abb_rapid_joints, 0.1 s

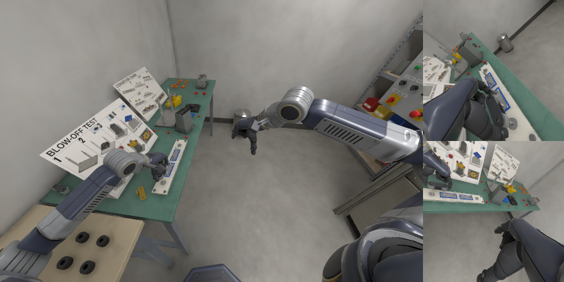R joints 60 100 -79 106 90 -62 20, 494 -172 236, 0 0 -100, 87 50 0, 63, tips 15 -6 125, 15 100 126, 6 44 74, -10 41 66, -22 39 60. L joints 56 55 -80 105 43 -69 21, 519 171 79, 5 -1 -100, -94 34 -5, 50, tips 15 -2 125, 15 -89 126, 6 -45 63, -10 -43 56, -22 -42 51. Torso joints 590. Base. Camera 117 -9 608, 73 -8 -68, -11 -99 0
T_ROB_R: MoveAbsJ [59.5,99.7,-78.9,105.6,90.2,-62.4,20.3], vmax, fine, tool0;
T_ROB_R: g_MoveTo 63.1;
T_ROB_R: Set_thumb [15.0,-6.0,124.5];
T_ROB_R: Set_index [15.4,100.2,125.5];
T_ROB_R: Set_middle [6.3,44.0,73.7];
T_ROB_R: Set_ring [-9.8,40.5,65.7];
T_ROB_R: Set_little [-21.6,39.1,59.7];
T_ROB_L: MoveAbsJ [56.3,55.4,-80.2,104.9,43.2,-69.0,21.4], vmax, fine, tool0;
T_ROB_L: g_MoveTo 49.8;
T_ROB_L: Set_thumb [15.3,-2.1,124.7];
T_ROB_L: Set_index [14.7,-88.8,125.8];
T_ROB_L: Set_middle [6.3,-45.0,63.0];
T_ROB_L: Set_ring [-10.1,-43.2,55.6];
T_ROB_L: Set_little [-22.0,-42.0,50.6];
Set_torso [590.1];
Set_base [0.0,0.0,0.0];

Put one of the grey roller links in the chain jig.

T_ROB_R: MoveAbsJ [59.6,99.7,-78.9,105.7,90.2,-62.4,20.3], vmax, fine, tool0;
T_ROB_R: g_MoveTo 62.9;
T_ROB_R: Set_thumb [15.0,-5.9,124.6];
T_ROB_R: Set_index [15.4,100.2,125.7];
T_ROB_R: Set_middle [6.3,44.1,73.3];
T_ROB_R: Set_ring [-9.9,40.5,65.8];
T_ROB_R: Set_little [-20.8,39.5,59.3];
T_ROB_L: MoveAbsJ [56.2,55.1,-80.4,104.5,42.9,-68.2,20.7], vmax, fine, tool0;
T_ROB_L: g_MoveTo 34.2;
T_ROB_L: Set_thumb [15.5,-19.9,124.7];
T_ROB_L: Set_index [15.8,-71.3,124.8];
T_ROB_L: Set_middle [6.4,-44.3,62.6];
T_ROB_L: Set_ring [-10.2,-43.5,55.4];
T_ROB_L: Set_little [-21.6,-42.0,50.6];
Set_base [0.0,0.1,0.0];
